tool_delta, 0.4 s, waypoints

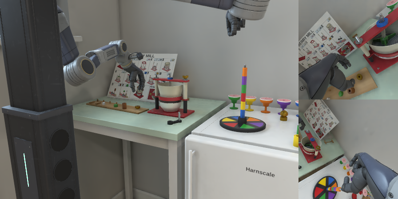R 325 14 1104, 0 100 0, 12 0 99, 21, tips 16 22 106, 17 72 108, 6 43 74, -10 40 66, -21 39 60. L -68 254 1343, 0 100 0, -55 0 -84, 41, tips 15 -19 124, 24 -75 126, 6 -75 125, -10 -41 66, -22 -39 60. Base. Camera 1218, -1 23 97, 100 3 0

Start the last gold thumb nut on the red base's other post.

R500500500500500500501i500501500m500500500r500500500l500500499 L499500588500500500501t500500500i500499500l501500499 B500500500
